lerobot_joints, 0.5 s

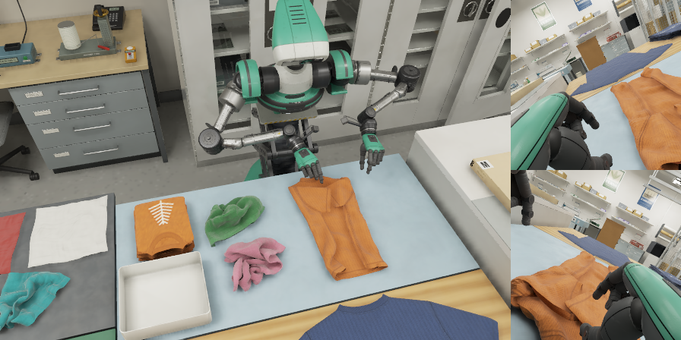R joints 66 42 -73 132 -2 -72 84, 516 4 854, 47 29 -83, 85 7 51, 23, tips 15 21 124, 15 73 126, 6 43 74, -10 40 66, -21 39 59. L joints 88 79 -81 138 22 -52 87, 541 183 902, 46 -22 -86, -89 -4 -46, 24, tips 15 -20 125, 15 -74 126, 6 -44 74, -10 -40 66, -22 -39 59. Torso joints 147. Base. Camera 1601 -457 2077, -69 13 -71, 19 98 -1
{"right_j1.pos": 65.8, "right_j2.pos": 41.7, "right_j3.pos": -72.7, "right_j4.pos": 131.9, "right_j5.pos": -1.9, "right_j6.pos": -72.0, "right_j7.pos": 83.8, "right_grip.pos": 23, "right_thumb_x.pos": 14.9, "right_thumb_y.pos": 20.8, "right_thumb_z.pos": 124.5, "right_index_x.pos": 15.1, "right_index_y.pos": 73.2, "right_index_z.pos": 125.6, "right_middle_x.pos": 6.0, "right_middle_y.pos": 43.4, "right_middle_z.pos": 74.3, "right_ring_x.pos": -10.2, "right_ring_y.pos": 40.1, "right_ring_z.pos": 66.1, "right_little_x.pos": -21.2, "right_little_y.pos": 39.0, "right_little_z.pos": 59.3, "left_j1.pos": 88.4, "left_j2.pos": 78.9, "left_j3.pos": -80.6, "left_j4.pos": 137.8, "left_j5.pos": 22.1, "left_j6.pos": -52.2, "left_j7.pos": 86.8, "left_grip.pos": 25, "left_thumb_x.pos": 15.0, "left_thumb_y.pos": -20.1, "left_thumb_z.pos": 124.7, "left_index_x.pos": 15.4, "left_index_y.pos": -73.5, "left_index_z.pos": 125.6, "left_middle_x.pos": 6.1, "left_middle_y.pos": -43.9, "left_middle_z.pos": 73.9, "left_ring_x.pos": -9.8, "left_ring_y.pos": -40.2, "left_ring_z.pos": 66.2, "left_little_x.pos": -21.6, "left_little_y.pos": -39.2, "left_little_z.pos": 59.2, "t1.pos": 147.2, "forward.pos": 0.0, "left.pos": 0.0, "turn_left.pos": 0.0}

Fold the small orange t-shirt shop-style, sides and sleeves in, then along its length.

{"right_j1.pos": 71.4, "right_j2.pos": 31.3, "right_j3.pos": -70.8, "right_j4.pos": 123.3, "right_j5.pos": 11.8, "right_j6.pos": -78.4, "right_j7.pos": 80.4, "right_grip.pos": 22, "right_thumb_x.pos": 14.8, "right_thumb_y.pos": 20.9, "right_thumb_z.pos": 124.4, "right_index_x.pos": 15.1, "right_index_y.pos": 72.6, "right_index_z.pos": 125.6, "right_middle_x.pos": 6.0, "right_middle_y.pos": 43.5, "right_middle_z.pos": 74.4, "right_ring_x.pos": -10.3, "right_ring_y.pos": 40.8, "right_ring_z.pos": 65.4, "right_little_x.pos": -21.1, "right_little_y.pos": 39.6, "right_little_z.pos": 59.2, "left_j1.pos": 89.6, "left_j2.pos": 84.7, "left_j3.pos": -79.6, "left_j4.pos": 134.0, "left_j5.pos": 33.3, "left_j6.pos": -44.7, "left_j7.pos": 77.5, "left_grip.pos": 25, "left_thumb_x.pos": 14.9, "left_thumb_y.pos": -20.3, "left_thumb_z.pos": 124.7, "left_index_x.pos": 15.3, "left_index_y.pos": -73.9, "left_index_z.pos": 125.6, "left_middle_x.pos": 6.1, "left_middle_y.pos": -44.0, "left_middle_z.pos": 73.9, "left_ring_x.pos": -9.9, "left_ring_y.pos": -40.2, "left_ring_z.pos": 65.6, "left_little_x.pos": -21.5, "left_little_y.pos": -39.5, "left_little_z.pos": 59.0, "t1.pos": 147.5, "forward.pos": -0.2, "left.pos": 0.0, "turn_left.pos": 0.0}
